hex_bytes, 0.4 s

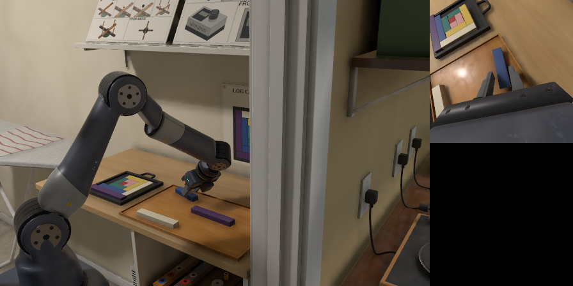R -98 557 1201, -43 73 54, 78 0 63, 34. Base. Camera 591, -1 31 95, 100 3 0

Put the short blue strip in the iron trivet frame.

7D97FC828800800800E1E800800800
